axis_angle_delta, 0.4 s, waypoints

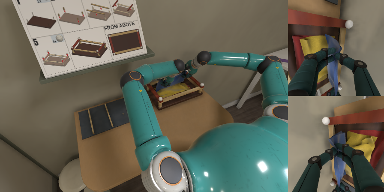R 652 -217 128, 58 2 -81, -81 -5 -58, 0, tips 0 -5 147, 12 6 148, -12 6 148. L 642 -52 121, 58 2 -81, 81 4 58, 0, tips 0 5 143, 12 -8 145, -12 -9 145. Base. Camera -29 322 719, 68 -24 -69, -36 -93 -3

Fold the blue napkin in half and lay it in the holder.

right position: -1.3 -0.1 -0.8; rotation: -0.07 1.00 0.00 4.2; thumb: 0.0 1.7 -0.9; index: 0.0 -1.5 -0.7; middle: 0.0 -1.2 -0.6
left position: -1.3 -0.1 -0.9; rotation: -0.08 1.00 -0.01 4.1; thumb: 0.0 -0.6 -0.3; index: 0.0 0.6 -0.2; middle: 0.0 0.6 -0.3
base: 0.0 0.0 0.0
